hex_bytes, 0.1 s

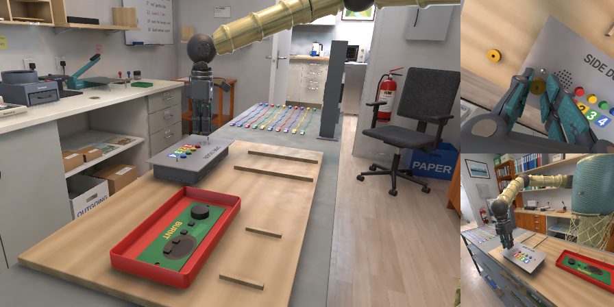R -80 265 954, 0 100 0, -11 0 -99, 22. Camera 367, 1 34 94, 100 -3 0

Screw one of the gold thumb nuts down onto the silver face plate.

81D809806800800800D55
